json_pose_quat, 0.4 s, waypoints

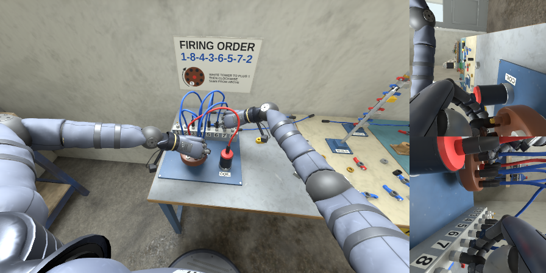R 682 56 121, 59 37 -72, -52 86 2, 8, tips 12 32 124, 24 54 126, 6 56 126, -10 43 56, -22 42 51. L 496 123 129, 67 -22 -71, 25 97 -7, 8, tips 11 -32 124, 24 -54 126, 5 -56 125, -10 -43 56, -22 -42 51. Base. Camera 118 18 639, 66 16 -74, 24 -97 0
{"right": {"position": [0.682, 0.056, 0.121], "rotation": [0.359, -0.245, 0.894, 0.109], "gripper": 0.008, "thumb": [0.012, 0.032, 0.124], "index": [0.024, 0.054, 0.126], "middle": [0.006, 0.056, 0.126], "ring": [-0.010, 0.043, 0.056], "little": [-0.022, 0.042, 0.051]}, "left": {"position": [0.496, 0.123, 0.129], "rotation": [0.372, 0.101, 0.919, -0.080], "gripper": 0.008, "thumb": [0.011, -0.032, 0.124], "index": [0.024, -0.054, 0.126], "middle": [0.005, -0.056, 0.125], "ring": [-0.010, -0.043, 0.056], "little": [-0.022, -0.042, 0.051]}, "base": [0.000, 0.000, 0.000]}

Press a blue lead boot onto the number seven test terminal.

{"right": {"position": [0.690, 0.053, 0.102], "rotation": [0.352, -0.245, 0.897, 0.109], "gripper": 0.000, "thumb": [0.020, 0.074, 0.103], "index": [0.019, 0.032, 0.115], "middle": [0.005, 0.035, 0.113], "ring": [-0.010, 0.043, 0.055]}, "left": {"position": [0.501, 0.128, 0.113], "rotation": [0.365, 0.102, 0.922, -0.079], "gripper": 0.000, "thumb": [0.020, -0.073, 0.103], "index": [0.018, -0.031, 0.114], "middle": [0.005, -0.037, 0.114]}}
